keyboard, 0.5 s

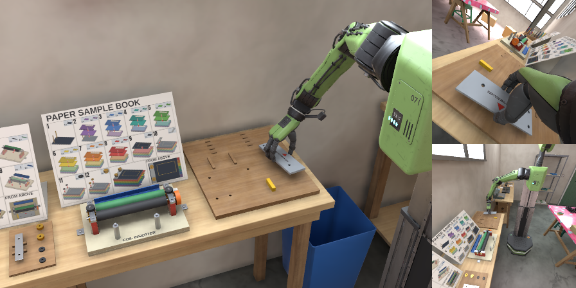R 215 998 1327, 1 100 -3, -89 -1 -45, 58, tips 15 11 124, 24 84 125, 7 84 125, -11 43 56. Base. Camera 1052, -1 58 81, 100 1 0

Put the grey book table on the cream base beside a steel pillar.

> a74 r95 s22 k11 q17 l1 x14
